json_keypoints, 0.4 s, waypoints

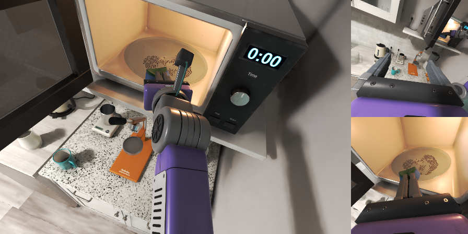R 433 -428 685, 90 -29 -31, -30 -95 0, 7. L 295 264 585, 67 -74 -8, -72 -67 16, 94. Camera 127 -261 959, 50 -41 -76, -44 -88 18
{"right": {"points": [324.4, -392.9, 722.1, 437.1, -415.0, 684.7, 428.9, -440.5, 684.8]}, "left": {"points": [214.9, 352.2, 595.2, 253.9, 225.2, 594.4, 336.4, 301.8, 576.2]}}

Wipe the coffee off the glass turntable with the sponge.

{"right": {"points": [336.5, -395.0, 721.0, 448.7, -418.2, 683.2, 441.1, -441.7, 683.3]}, "left": {"points": [214.8, 352.0, 595.3, 253.9, 225.1, 594.5, 336.3, 301.7, 576.4]}}
